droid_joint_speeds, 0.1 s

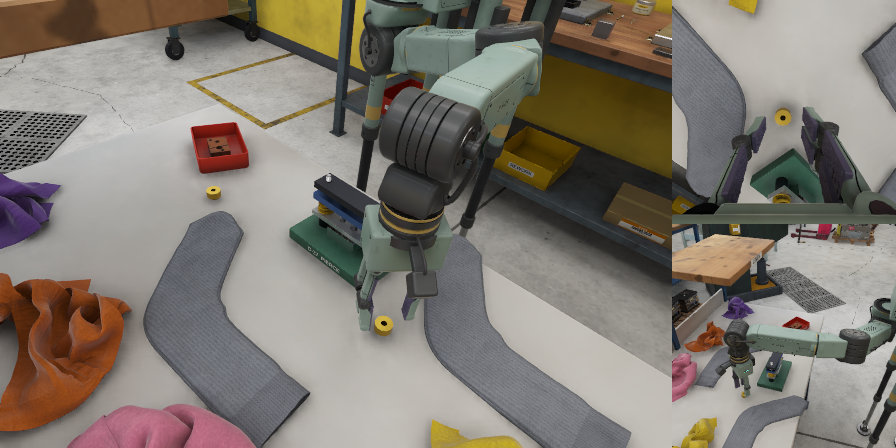R joints -78 107 95 63 72 94 -41, 670 455 51, 0 0 -100, 83 -56 0, 46. Torso joints 541. Base. Camera 959 652 480, -52 -55 -66, -77 64 7

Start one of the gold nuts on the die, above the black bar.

[-0.03, -0.09, 0.05, 0.08, 0.06, -0.10, -0.03, 0.62, 0.000, 0.000, 0.000, 0.00]
